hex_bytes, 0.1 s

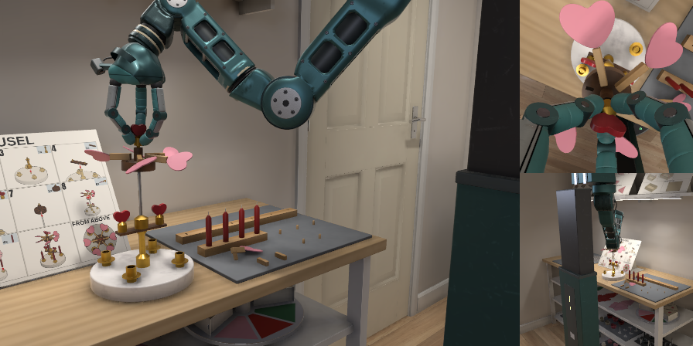R -219 87 815, -6 100 0, 81 5 59, 11, tips 0 -12 152, 12 7 152, -13 8 152. Base. Camera 1162, 0 18 98, 100 0 0

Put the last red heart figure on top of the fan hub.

7FB809806800800800FFF800800800800800800800800800800800800
